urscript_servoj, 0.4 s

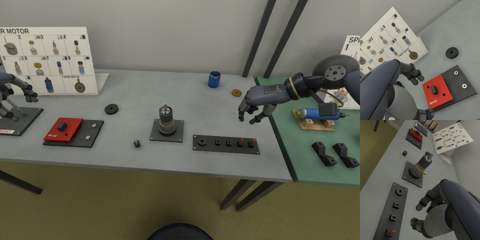R joints 83 73 -80 116 113 -58 -36, 447 -216 150, 3 10 -99, 29 95 10, 7, tips 15 31 125, 16 62 126, 7 44 73, -10 41 65, -21 39 59. L joints 76 97 -59 120 85 -70 26, 434 430 222, 0 -1 -100, -100 0 0, 56, tips 15 -11 124, 24 -82 126, 7 -82 125, -10 -41 66, -21 -39 59. Torso joints 672. Base. Head 0 50. Camera 127 -1 530, 64 0 -76, 0 -100 0
servoj([1.4469, 1.2679, -1.3906, 2.0230, 1.9767, -1.0085, -0.6263]) # right
rq_move(237) # right
set_thumb([0.015, 0.031, 0.125]) # right
set_index([0.016, 0.062, 0.126]) # right
set_middle([0.007, 0.044, 0.073]) # right
set_ring([-0.010, 0.041, 0.065]) # right
set_little([-0.021, 0.039, 0.059]) # right
servoj([1.3278, 1.6940, -1.0283, 2.0945, 1.4852, -1.2253, 0.4519]) # left
rq_move(107) # left
set_thumb([0.015, -0.011, 0.124]) # left
set_index([0.024, -0.082, 0.126]) # left
set_middle([0.007, -0.082, 0.125]) # left
set_ring([-0.010, -0.041, 0.066]) # left
set_little([-0.021, -0.039, 0.059]) # left
set_torso([0.672])
set_base([0.000, 0.000, 0.0000])
set_head([-0.0040, 0.8705])

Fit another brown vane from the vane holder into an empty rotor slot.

servoj([1.2558, 1.2675, -1.4343, 1.9495, 1.9928, -0.9075, -0.9004]) # right
rq_move(238) # right
set_middle([0.006, 0.044, 0.073]) # right
set_base([0.000, 0.000, -0.0004])
